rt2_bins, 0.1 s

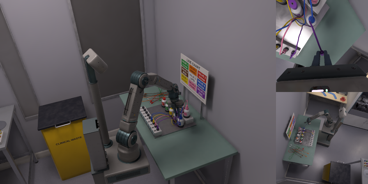R 494 195 213, 10 -22 -97, 73 -65 22, 13. Base. Camera -50 -1080 1295, 16 83 -53, 97 -24 -9

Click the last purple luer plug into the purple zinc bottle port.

0 132 143 135 138 120 120 255 128 128 128
